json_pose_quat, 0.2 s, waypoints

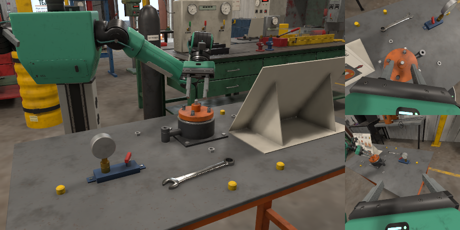R 444 -82 336, 47 71 -53, 82 -58 -4, 110. L 439 543 144, 55 -18 -81, -32 -95 -1, 48. Base. Camera 1394 374 426, -94 8 -35, 9 100 -2
{"right": {"position": [0.444, -0.082, 0.336], "rotation": [0.239, -0.781, -0.393, -0.422], "gripper": 0.110}, "left": {"position": [0.439, 0.543, 0.144], "rotation": [0.047, 0.939, -0.157, 0.303], "gripper": 0.048}, "base": [0.000, 0.000, 0.000]}

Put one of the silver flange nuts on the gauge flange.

{"right": {"rotation": [0.239, -0.782, -0.393, -0.421]}, "left": {"position": [0.437, 0.543, 0.149], "rotation": [0.047, 0.939, -0.157, 0.302]}}
